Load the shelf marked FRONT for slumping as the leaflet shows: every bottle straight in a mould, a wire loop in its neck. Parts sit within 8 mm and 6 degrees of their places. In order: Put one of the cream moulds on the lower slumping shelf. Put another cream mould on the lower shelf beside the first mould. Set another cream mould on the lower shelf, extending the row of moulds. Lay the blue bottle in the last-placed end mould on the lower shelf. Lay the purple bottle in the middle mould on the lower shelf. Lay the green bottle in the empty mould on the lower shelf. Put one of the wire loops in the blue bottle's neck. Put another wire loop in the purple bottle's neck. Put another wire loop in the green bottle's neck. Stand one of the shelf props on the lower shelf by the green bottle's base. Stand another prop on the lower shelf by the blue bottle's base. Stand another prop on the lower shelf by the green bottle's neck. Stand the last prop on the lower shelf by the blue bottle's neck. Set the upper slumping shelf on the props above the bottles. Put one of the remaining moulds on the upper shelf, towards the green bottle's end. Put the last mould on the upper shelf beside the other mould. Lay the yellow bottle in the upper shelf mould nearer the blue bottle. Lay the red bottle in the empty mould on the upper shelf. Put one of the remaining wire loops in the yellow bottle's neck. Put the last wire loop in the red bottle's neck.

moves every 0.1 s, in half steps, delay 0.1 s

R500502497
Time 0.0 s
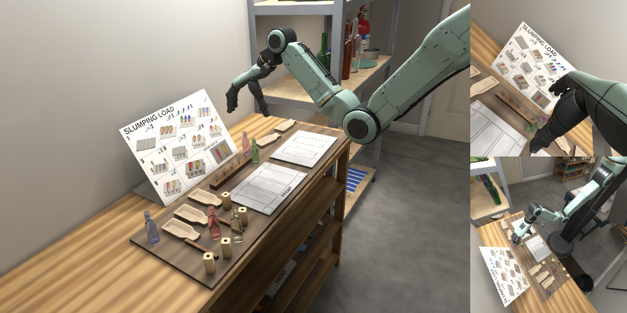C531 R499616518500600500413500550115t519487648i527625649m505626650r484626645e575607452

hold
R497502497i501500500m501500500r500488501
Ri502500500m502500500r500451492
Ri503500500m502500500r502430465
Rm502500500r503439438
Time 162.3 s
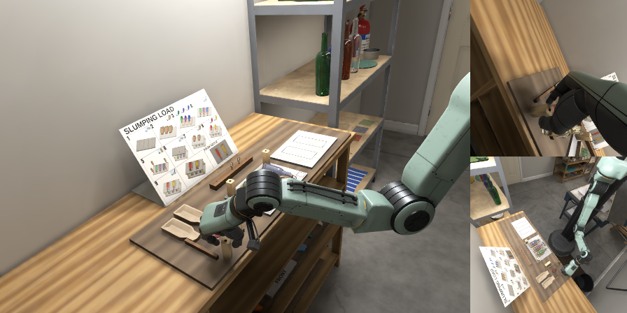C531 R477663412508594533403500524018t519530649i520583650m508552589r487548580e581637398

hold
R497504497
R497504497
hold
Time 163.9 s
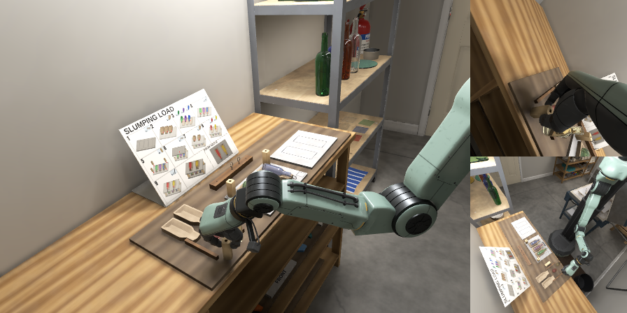C531 R477663411508594533403500524009t520535649i521573650m508552588r487548579e581637399

Rm500500496r500500496
Rt501512497m500500496r500500497
R496496499m500500496r500500497
R497480497m500500496r500501497
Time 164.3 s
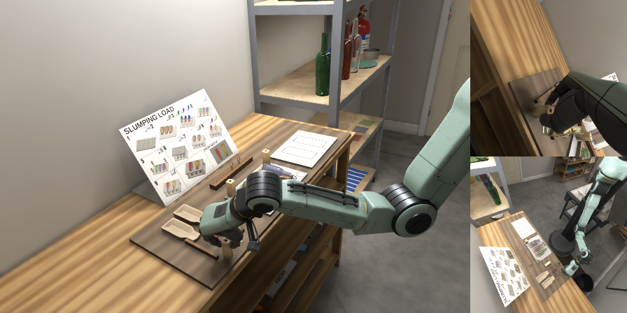C531 R477663411508594533403500524008t520536648i521573650m508553583r487548574e581637399

R497458497
R499436501m500500496r500501497
R503414506501502499500
R508400514501506499500m500501497r500501497
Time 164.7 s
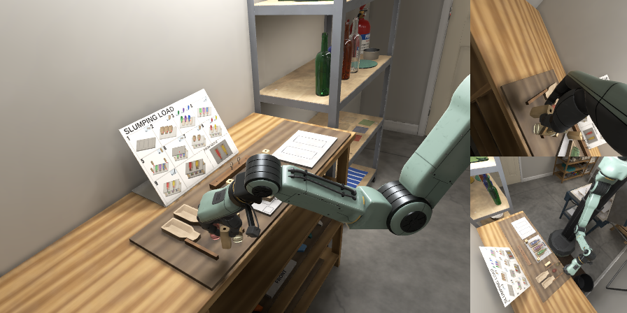C531 R477651412508594533403499524008t520536648i521573650m508553579r487550571e578635399

R518398527500510500500
R533408546500514500500
R547428566500520497500m500501499r500501498
R558460580500524497500
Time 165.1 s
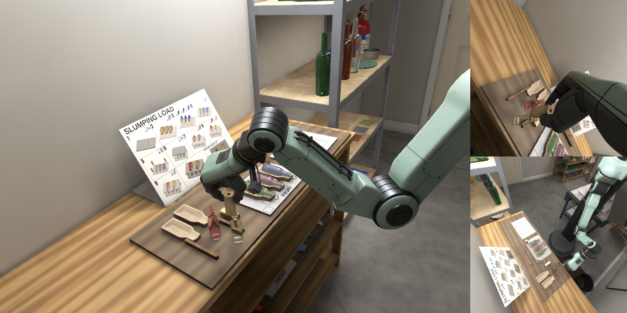C531 R484629420510594532405499532008t520536648i521573650m508554577r487550568e571631399

R563490592501526499500
R566518595501528499500
R562542590501528496500
R554566579501524496500
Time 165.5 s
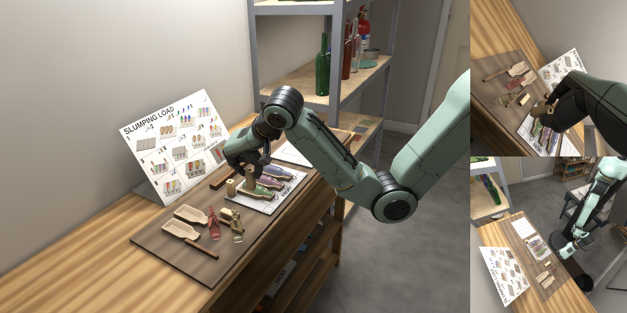C531 R498628441516594529413499550009t520536648i521573650m508554576r486551567e575634406

R543582562501518499500
R529588539503514500500
R517582517503508500500
R506566503501504499500
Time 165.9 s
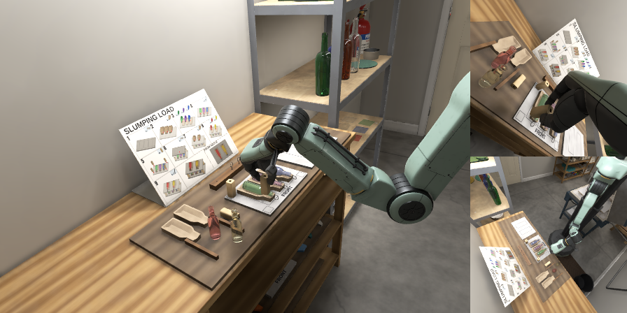C531 R507645454520594527421500561009t520536648i521573650m508554576r486551567e588640410

R501548499
R499534501
R500522503
R500512503
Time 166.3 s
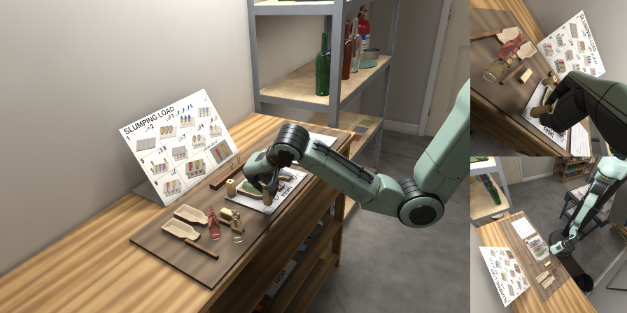C531 R508654454521594527421500562009t520536648i521573650m508554576r486551567e594642410

R496510501
R496508499
hold
hold
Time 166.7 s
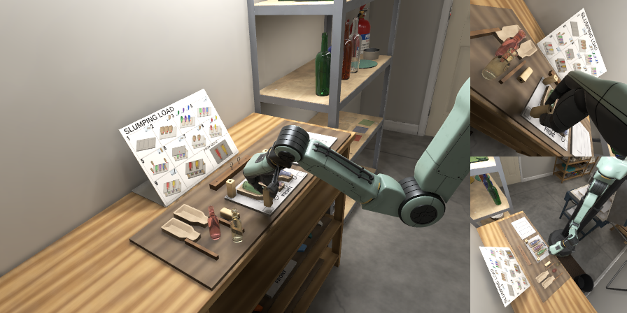C531 R508656455521594527421500562009t520536648i521573650m508554576r486551567e595642409

hold
R497504500
hold
R499508501
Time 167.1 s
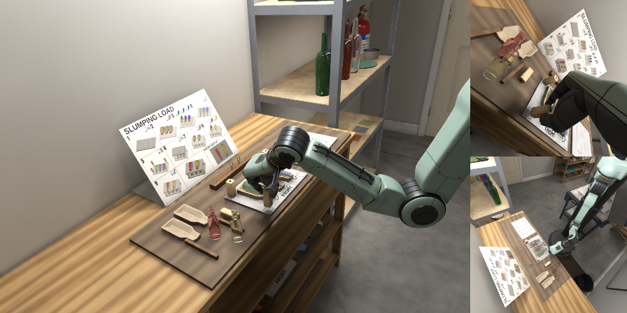C531 R508656454521594527421500562009t520536648i521573650m508554576r486551567e595642409

R499518501
R499524501503502500500
R497524503
R497520500
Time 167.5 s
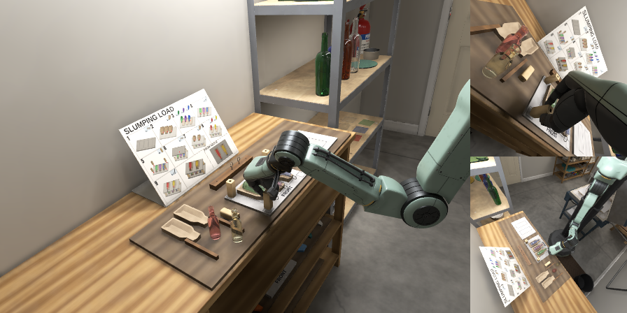C531 R508659455521594528422499562009t520536648i521573650m508554576r486551567e596643409

R497514500
R497508500
hold
hold
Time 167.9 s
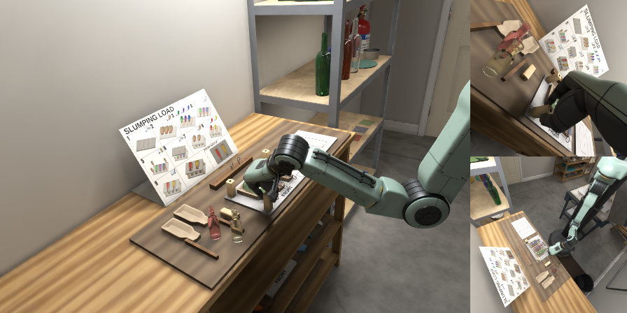C531 R508661455521594528422499562009t520536648i521573650m508554576r486551567e597643409

R497502497
hold
hold
hold
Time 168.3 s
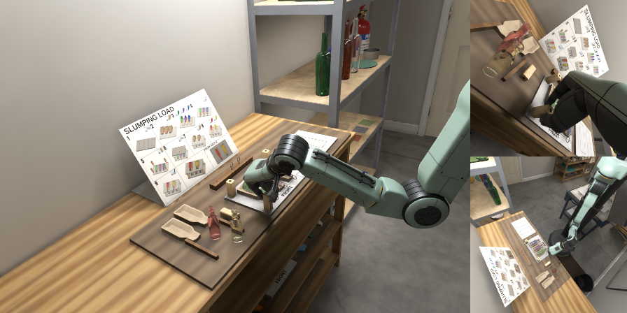C531 R508661455521594528422499562009t520536648i521573650m508554576r486551567e597643409

R499504499t501509498i501492498
Rt500502499i500498499
Rt500499500i500501500
hold
Rt500499500
Rt500499500i500501500
Rt500497500i499503500
Rt501494500i499509500m500500502r500499504
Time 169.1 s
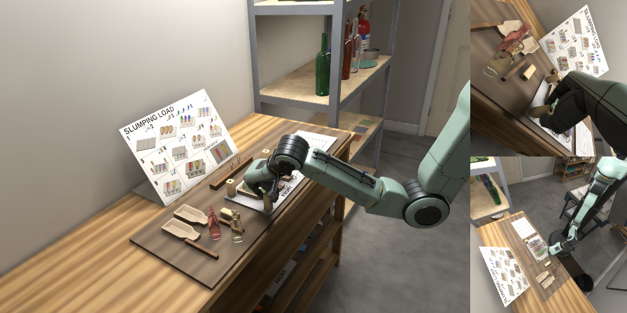C531 R508661455521594528422499562012t519533648i521575650m508554576r486551567e597643409

Rt500495500i499508500m500498508r500497507
Rt500498500i499505500m500499505r500498509
Rm500498509r500498507
Rm500500507r500500505
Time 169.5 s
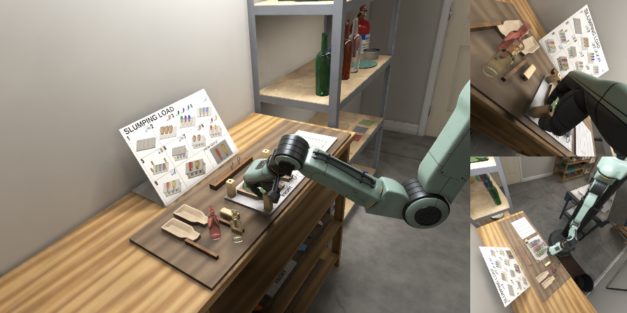C531 R508661455521594528422499562020t519529648i520584650m508553582r487549575e597643409

Rr500500503
Rm499500503r500500502
Rm499500502
Rr500500501
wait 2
R499502499
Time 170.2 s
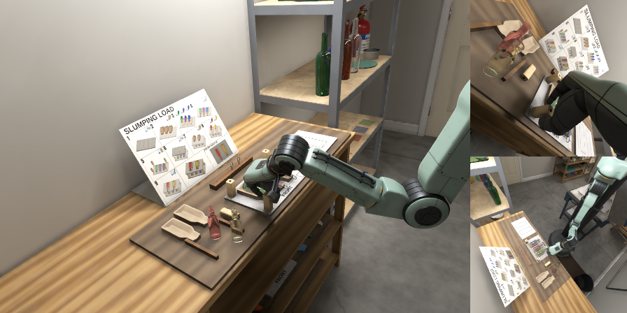C531 R508661455521594528422499562020t520529648i520584650m508552590r487548580e597643409

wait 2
R499500499
R499488499
R496474499
R490462498500488500500
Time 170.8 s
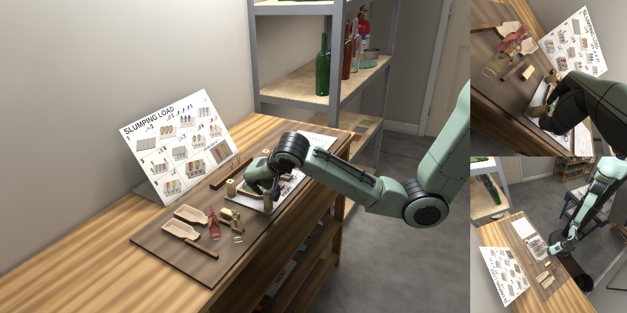C531 R508658455521594528422499562020t520529648i520584650m508552590r487548580e597643409

R482458495500472497500
R475468494500456497500
R468482495501446499500
R465494495503442500500
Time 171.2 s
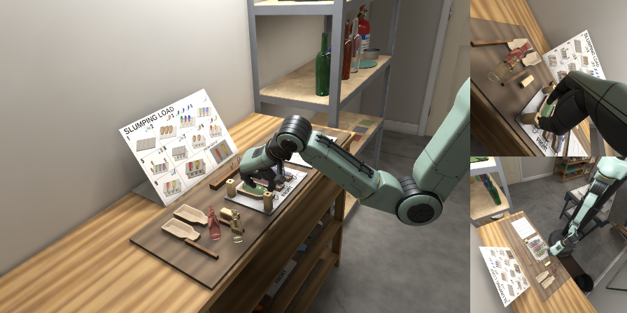C531 R503650455514593533408500540020t519529648i520584650m508552590r487548580e594642411

R465496495503442500500
R466500494501442499500
R466502494500442500500
R466502497501442501500
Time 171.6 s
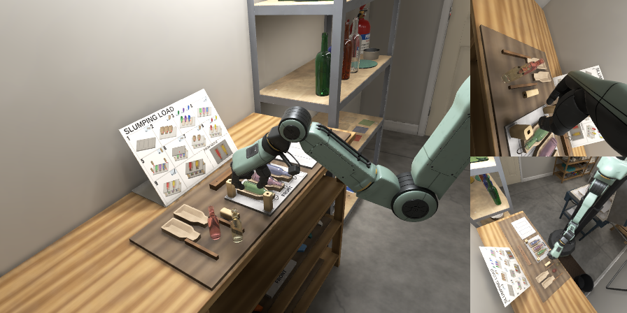C531 R495649454499592538400500496020t519529648i520584650m508552590r487548580e593642414

R466504497501442501500
R466508497500440500500
R466512499500440500500
R466516499501444501500
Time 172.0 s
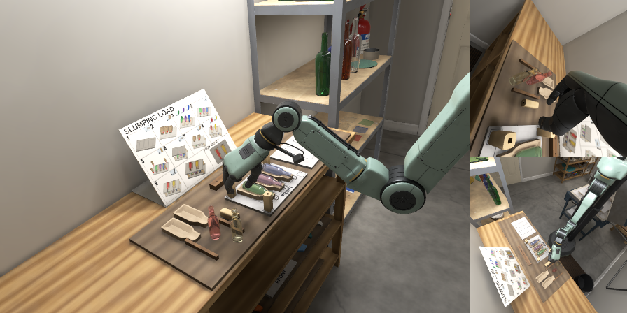C531 R487649453481592535412500452020t519529648i520584650m508552590r487548580e589640419

R468522498500446503500
R473530498499454501500
R479534498500466500500
R486534500500478500500
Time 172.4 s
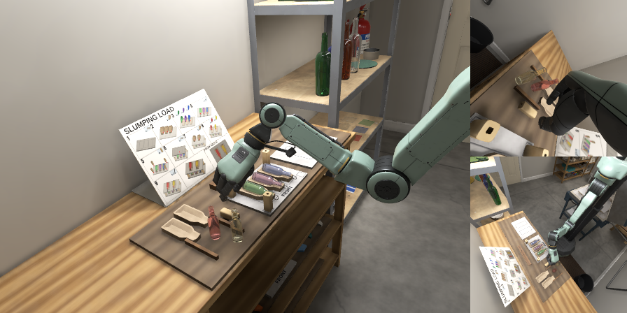C531 R481654452469591526436500423020t519529648i520584650m508552590r487548580e583636426

R493528498500488500500
R497520497
R497514497
hold
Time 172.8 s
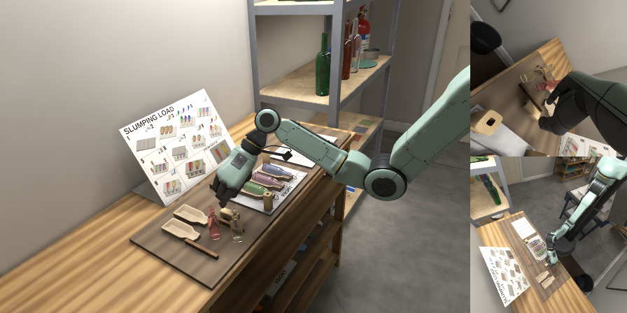C531 R479659452466591523443500418020t519529648i520584650m508552590r487548580e582635427

hold
hold
R500520497
R503536497
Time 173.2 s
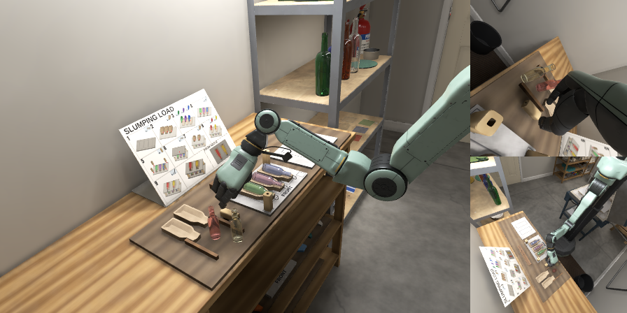C531 R479659452466591523443500418020t519529648i520584650m508552590r487548580e582635427

R504542499
R503540500
R503532503
R504522507
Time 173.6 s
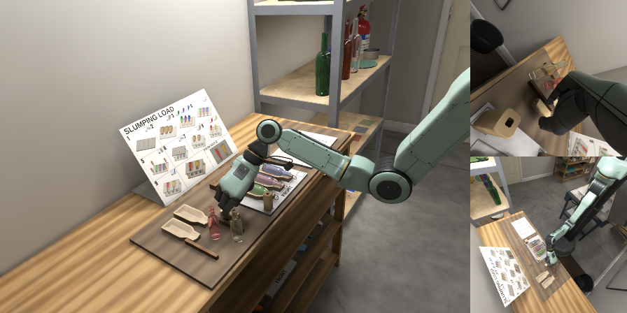C531 R480668452467591523443500418020t519529648i520584650m508552590r487548580e585636426

R505516509
R508514509
R508510506i500499500
R507508499
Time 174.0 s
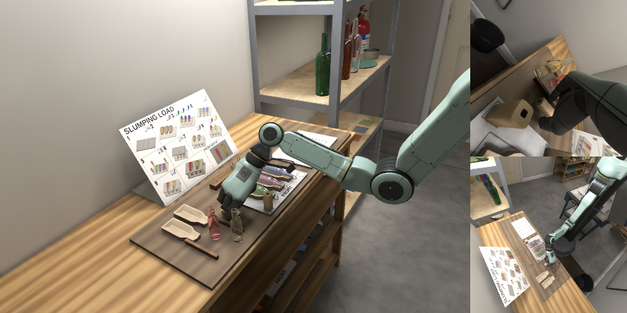C531 R482671454466591523443500418020t519529648i520584650m508552590r487548580e586637426

R506506492
R504504487
R502502490
R500502492
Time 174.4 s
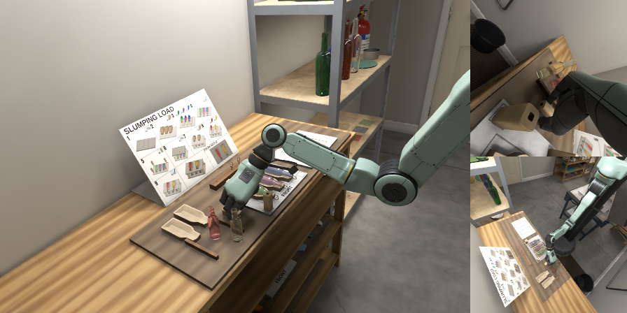C531 R484671453466591523443500418020t519529648i520584650m508552590r487548580e588638425

R500504494
hold
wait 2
Rt500502501i500496500
Rt500504501i501494500
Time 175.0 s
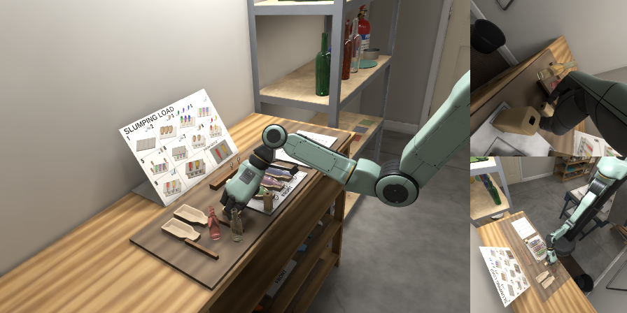C531 R484671452466591523443500418020t519529648i520584650m508552590r487548580e589638425

Rt500504500
Rt500506500i501494500
Rt500505500i500495500
Rt500504500i500494500
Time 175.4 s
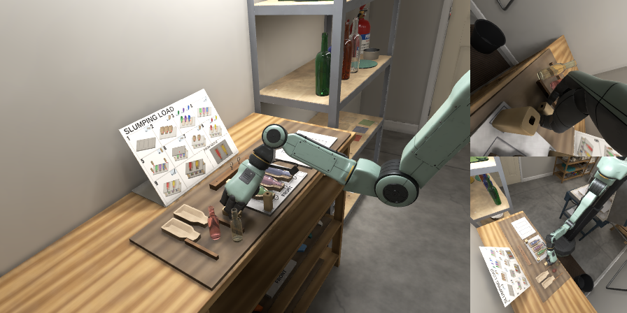C531 R484671452466591523443500418012t520533649i521578650m508552590r487548580e589638425

Rt500501500i500498500
Rt500505498i501494498m500500499r500500499
Rt501510497i502490497m500500496r500500496
Rt501514496i502487496
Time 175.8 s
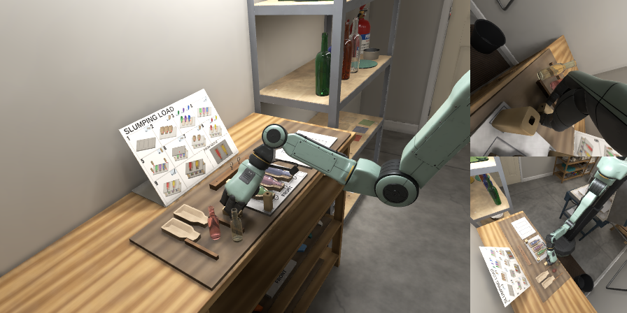C531 R484671452466591523443500418009t520535649i521575651m508552590r487548580e589638425

Rm500500496r500500496
Rm500500496r500500497
Rr500500497
Rm500500496r500501497
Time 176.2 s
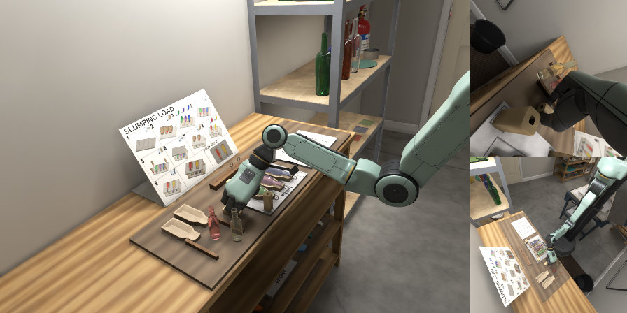C531 R484671452466591523443500418007t520537648i521574650m508553585r487548575e589638425

Rm500500496r500501497
R499492499
R499474499m500500496r500501497
R503454503497506494500
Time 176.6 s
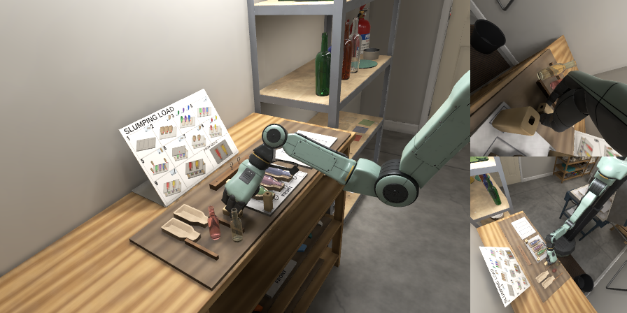C531 R484671452466591523442500418007t520537648i521574650m508553580r487549571e589638425

R514434512493516487500
R526432525486528480500m500501498r500501498
R536444537479538473500
R542460543474544470500
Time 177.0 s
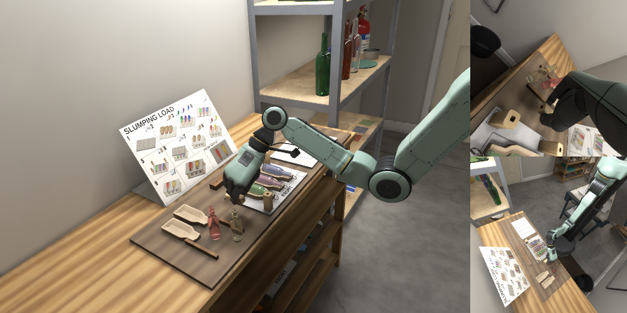C531 R488657456477595522433501426008t520537648i521574650m508553577r487550568e585636428

R543472548471546473500
R544480549469546474500
R549488548465544475500
R549492548464544479500
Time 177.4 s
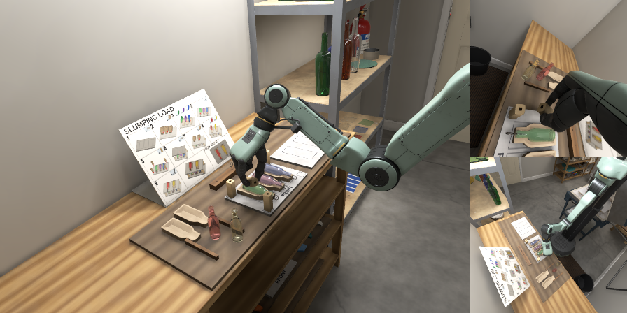C531 R499650466503600503412504452008t519537648i521574650m508554576r486551567e582632436

R550496549464544482500
R551498551464544485500
R551500551462544489500
R556504549461544494500
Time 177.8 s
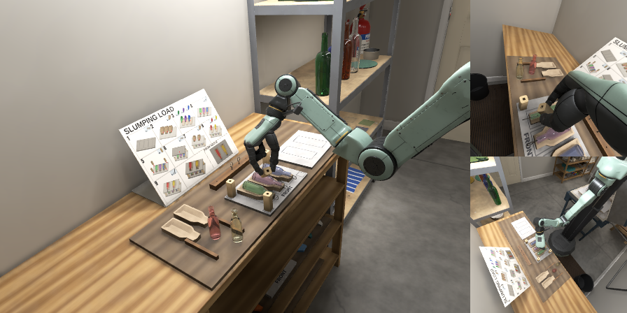C531 R511648476513595472402508483008t519537648i521574650m508554576r486551567e586630444

R558506549459544498500
R558508549459542501500
R557512548460542505500
R559516546460544511500
